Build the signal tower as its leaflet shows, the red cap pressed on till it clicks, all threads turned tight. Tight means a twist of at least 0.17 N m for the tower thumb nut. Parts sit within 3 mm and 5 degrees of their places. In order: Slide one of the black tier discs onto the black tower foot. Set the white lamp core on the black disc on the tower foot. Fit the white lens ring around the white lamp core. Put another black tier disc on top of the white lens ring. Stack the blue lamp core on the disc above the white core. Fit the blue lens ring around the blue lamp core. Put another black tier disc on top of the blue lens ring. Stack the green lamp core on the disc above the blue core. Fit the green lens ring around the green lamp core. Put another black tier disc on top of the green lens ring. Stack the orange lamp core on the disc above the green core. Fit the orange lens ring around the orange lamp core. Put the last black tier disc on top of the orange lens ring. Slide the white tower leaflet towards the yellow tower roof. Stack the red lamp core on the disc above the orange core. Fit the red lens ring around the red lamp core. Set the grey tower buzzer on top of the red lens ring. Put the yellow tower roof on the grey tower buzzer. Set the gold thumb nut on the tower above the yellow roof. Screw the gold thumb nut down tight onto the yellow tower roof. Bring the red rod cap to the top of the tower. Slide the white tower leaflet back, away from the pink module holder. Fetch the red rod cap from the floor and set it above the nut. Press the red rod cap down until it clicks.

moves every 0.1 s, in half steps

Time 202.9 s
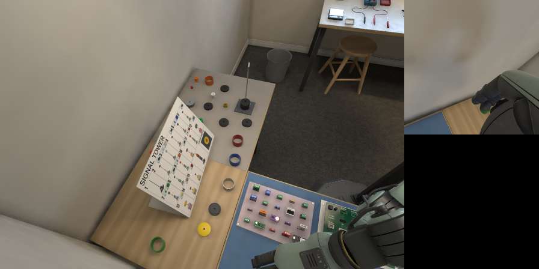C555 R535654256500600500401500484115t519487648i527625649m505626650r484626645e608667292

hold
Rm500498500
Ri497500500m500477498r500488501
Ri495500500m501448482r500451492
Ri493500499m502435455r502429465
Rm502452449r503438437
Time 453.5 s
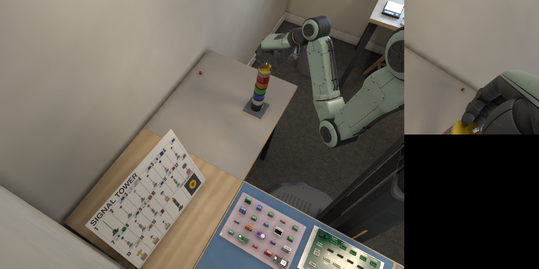C558 R564720465500600500422499563027t520535649i531580650m509583652r487549580e612714384

R529500540m499491497
R518500529i499495499m500494498
Ri498492499m500499500
Rm500501501
Ri499494499
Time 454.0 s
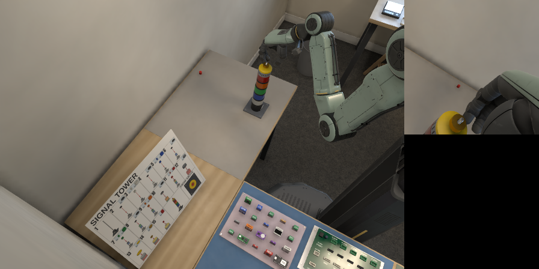C558 R567720471500600500422500563023t520535649i531579650m508576650r487549580e612713388

R499500498i499494499
R491500506
R480500510i500494499
R469500497
R464500480i501501500
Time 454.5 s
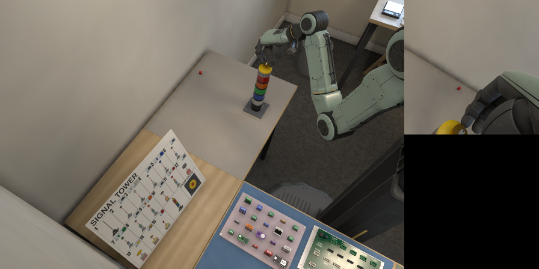C558 R562720471500600500423500563022t517534649i530573649m508577650r487549580e610713390

R469500465i501504501
R477500458
R492500464t506507499
R513500478t503504499i500501500
R530502501t501501500
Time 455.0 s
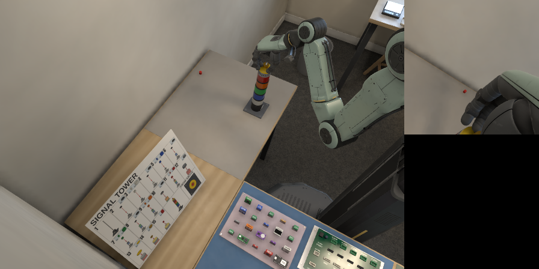C558 R560720462500600501422500563023t520536648i531577650m508580651r487549580e611714383

R540502521t499499500
R538502537
R527502541m499491497
R508502536
R490502523i498493498m500499499
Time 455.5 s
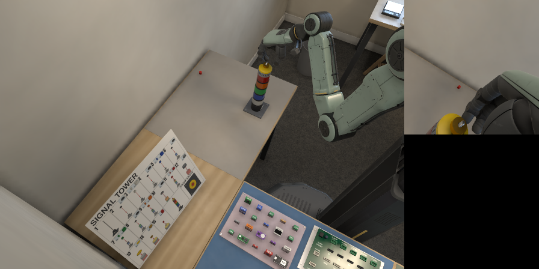C558 R565720471500600500422500563023t519535649i531578650m508576649r487549580e611713389

R472500500
R462498479i500499500m500501501
R466498464i500501500m500501501
R477500458t505504500
R494500464t506507499
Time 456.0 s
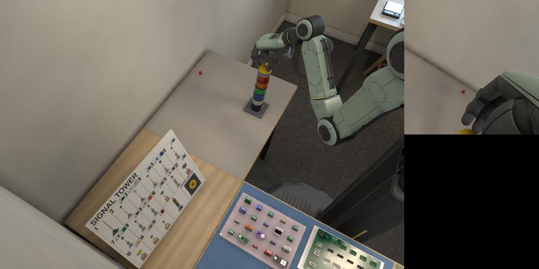C558 R558720464500600500422500563024t519534649i530577650m508577650r487549580e611714386

R513500478t502504500
R530500501t500501500
R541502523
R538502537t499499500m500494498
R527502541m500491497
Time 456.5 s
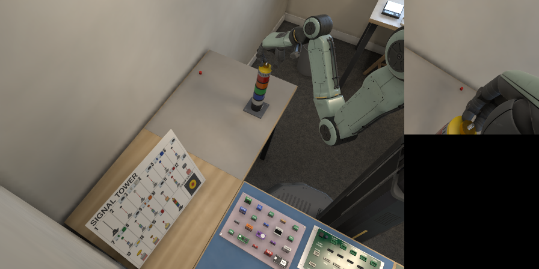C558 R565720468499600500422499563026t520535649i532583651m508578650r487549580e612714386

R508502536m500495498
R490502523i499493499m500499500
R472500500m500501501
R462500479i500499500
R466498464i500501500m500501500
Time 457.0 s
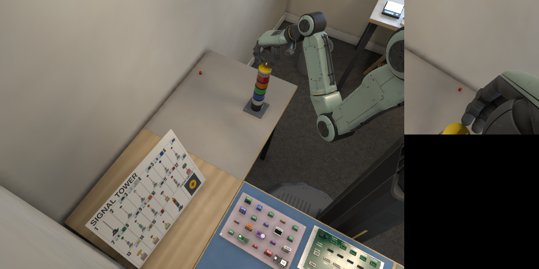C558 R560720469500600500423500563028t514530649i531576650m508577650r487549580e610713389

R477500458
R494500464t506507499
R513500480t502504499
R530500501t501501500
R540502521t499500500
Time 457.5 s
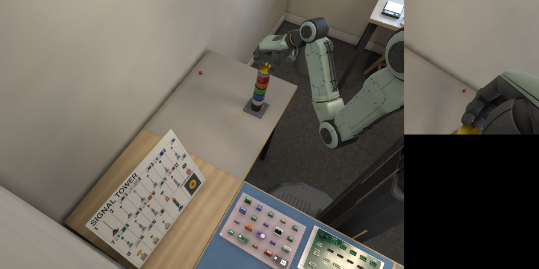C558 R562720464500600501422499563026t520536649i531577650m509584651r487549580e612714383

R538502537t499499500
R528504543m499491498
R508502536i499495499m499494498
R490502523i499493499m500499500
R472500500
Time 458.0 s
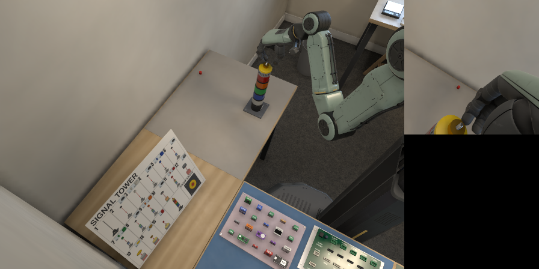C558 R564720472500600500423500563022t519535648i531577650m508576649r487549580e611713390

R462500479i500499500
R466498464i500501500m500501500
R477500458t505504500
R494500464t506507499
R513500478
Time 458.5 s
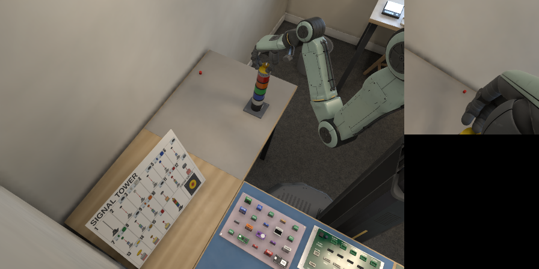C558 R559720463500600500422500563023t520535648i531577650m508577650r487549580e611714384

R530500501t500501500
R540500521
R538502537m499494499
R529504542m499491498
R520502529m499494498
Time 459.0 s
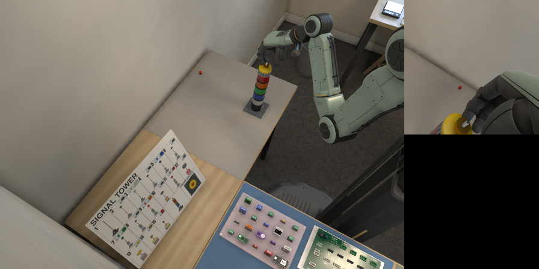C558 R566720470499600500422499563025t520535649i532582651m508577650r487549580e612714387

Ri498493499m500499500
Ri499493499m500501500
Ri499494499
R497502499i499494499
R490502506i499493499
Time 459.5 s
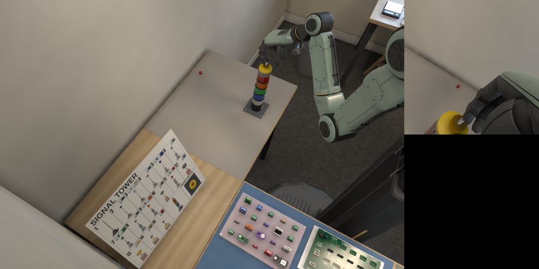C558 R566720471500600500423500563023t520535649i530577650m508577650r487549580e612714388

R480502510i500494499
R471500496
R464500480i501500500
R467500466i500503500
R477500458i500504500
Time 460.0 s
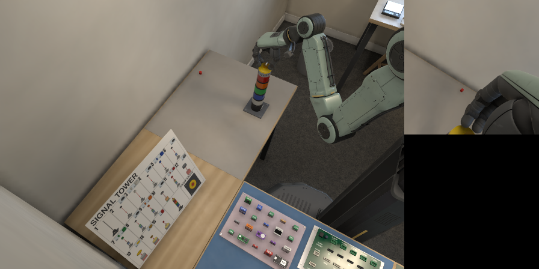C558 R560720468500600500422500563026t515530649i530573649m508577650r487549580e610714387

R492500464t506507499
R514500480t502503499i500503500
R530500501i500501501
R540500521t499499500m500499500
R538502537
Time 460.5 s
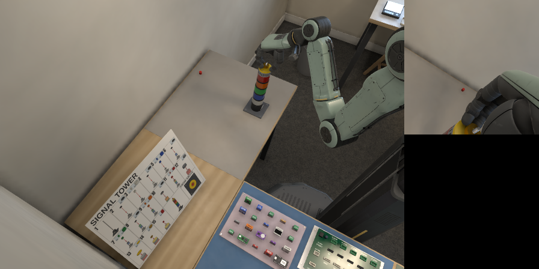C558 R563720465499600501422499563027t520536648i531580651m509584651r487549580e612714384

R528504543m499491498
R509502535m499494498
R490502523i499493498m500499500
R472500500
R462500479i500500499
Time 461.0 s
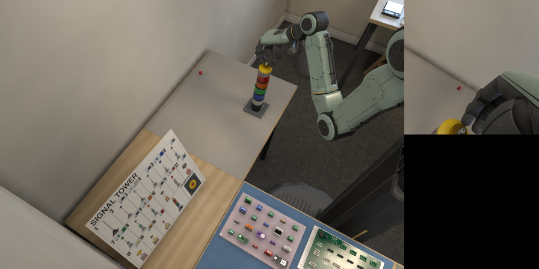C558 R562720471500600500422500563023t518534649i530576649m508576650r487549580e611713390

R466498464i500501500m500501500
R477500458
R492500464t505507500
R513500480
R530500501t501501500
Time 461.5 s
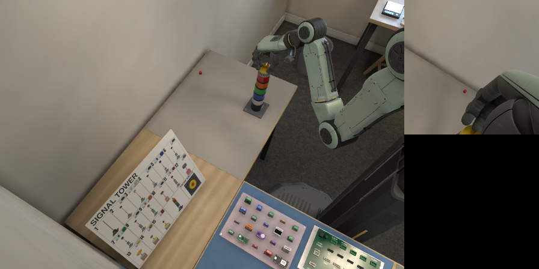C558 R560720463500600500422500563023t520536649i530577650m508580650r487549580e612714383

R540500521t500499500
R538502537t499499500m499494499
R528504543m499491498
R510502537m500494499
R490502523i499493499m500499500
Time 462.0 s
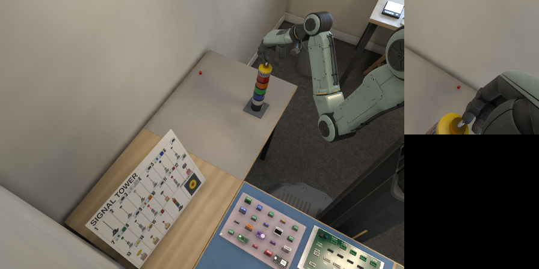C558 R565720471500600500422500563023t519535649i531578650m508575650r487549580e611713389

R472500500m500501500
R462500479i500499500
R466498464i500501500
R477500458t505504499
R492500462t507507499
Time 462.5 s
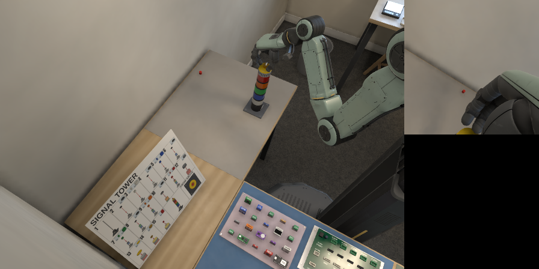C558 R558720464500600500422500563024t519534649i531577650m508577650r487549580e611714386

R513500478
R530500501t500501500
R541500523t499499500
R538502537
R526504539m499491497
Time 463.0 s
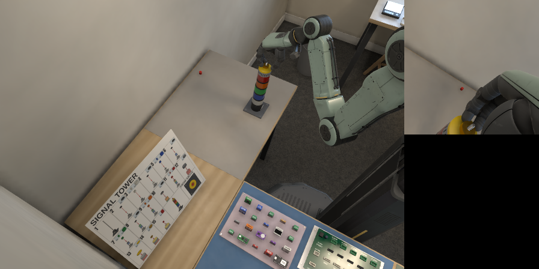C558 R564720466499600500422499563027t520535649i532581651m508581651r487549580e612714385

R502502516m500494498
R480502493i498493499m500499500
R479500485i499494499m500501501
Ri499495499
hold
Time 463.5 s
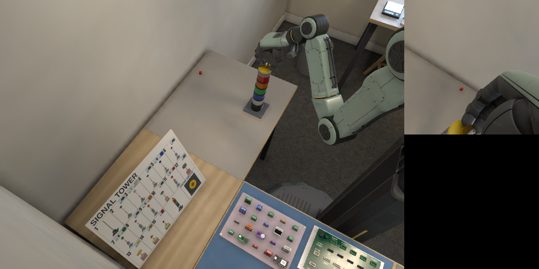C558 R562720467500600500423500563022t520535648i530575650m508577650r487549580e611714386

Ri500501500
hold
Ri501502501
Rt500503500m500496500
Rt500505500m500495500
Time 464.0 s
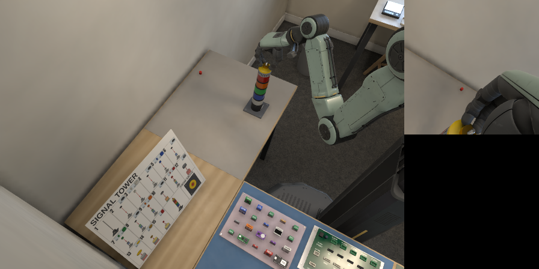C558 R562720467500600500422500563021t520536648i531577650m508576650r487549580e611714386

Rm500495500
Rt500501500m500500499
R500502500t501514496i499491498m500492497r500500498
Rt503529489i498483495m499485493r500500496
Rt505540482i497478492m499479490
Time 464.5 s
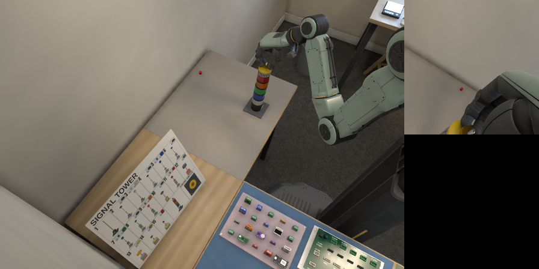C558 R562720467500600500422500563015t520539648i531573650m508573650r487549578e611714386

Rt504536484i497484494m499481491r500500496
Rt504537483i497483493m499481491r500500497
R498500501500504500500t504539482i496482493r500500497
R498500501500506500500r500501497
R498500501500506500500r500501497
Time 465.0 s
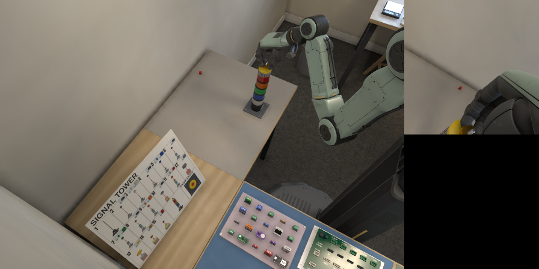C558 R562720467500600500424500565012t520540648i531572649m507571649r487549572e611714386

R498500501500512500500
R498500501500524500500r500501497
R498500501500532500500
R498500501500534500500
R500500500500536500500r500501498
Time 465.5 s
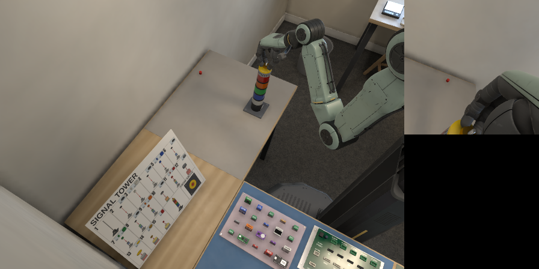C558 R562720467500600500443500582012t518540648i531572649m507571649r486550569e611714383

R500500500500536500500t506535484i497484494m500484492
R500500500500536500500t506534485i497485494r500501498
R500500500499536498500t506528489i498488496m500487494
R498500501499534498500
R498500501500534500500
